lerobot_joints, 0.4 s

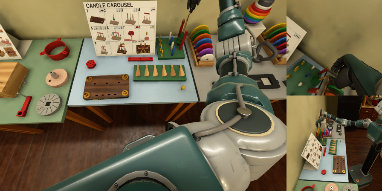R joints 59 52 -18 59 43 -78 4, 643 -545 1079, 0 0 -100, 94 -33 0, 18, tips 15 30 125, 21 64 125, 4 63 126, -12 64 122, -28 66 109. Torso joints 748. Base. Camera 109 -30 1447, 38 -16 -91, -40 -92 0
{"j1.pos": 59.2, "j2.pos": 51.6, "j3.pos": -18.1, "j4.pos": 58.8, "j5.pos": 43.4, "j6.pos": -78.3, "j7.pos": 3.6, "grip.pos": 19, "thumb_x.pos": 14.9, "thumb_y.pos": 30.2, "thumb_z.pos": 124.5, "index_x.pos": 21.0, "index_y.pos": 63.6, "index_z.pos": 125.3, "middle_x.pos": 4.1, "middle_y.pos": 63.3, "middle_z.pos": 125.5, "ring_x.pos": -12.5, "ring_y.pos": 63.8, "ring_z.pos": 121.8, "little_x.pos": -27.7, "little_y.pos": 66.3, "little_z.pos": 109.5, "t1.pos": 748.5, "forward.pos": 0.0, "left.pos": 0.0, "turn_left.pos": 0.0}

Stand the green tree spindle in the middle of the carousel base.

{"j1.pos": 53.7, "j2.pos": 51.5, "j3.pos": -17.0, "j4.pos": 59.3, "j5.pos": 44.0, "j6.pos": -74.2, "j7.pos": 4.1, "grip.pos": 19, "thumb_x.pos": 15.0, "thumb_y.pos": 30.2, "thumb_z.pos": 124.5, "index_x.pos": 21.0, "index_y.pos": 63.2, "index_z.pos": 125.5, "middle_x.pos": 4.1, "middle_y.pos": 62.8, "middle_z.pos": 125.0, "ring_x.pos": -12.5, "ring_y.pos": 63.8, "ring_z.pos": 121.8, "little_x.pos": -27.6, "little_y.pos": 66.2, "little_z.pos": 109.5, "t1.pos": 748.5, "forward.pos": 0.0, "left.pos": 0.0, "turn_left.pos": 0.0}
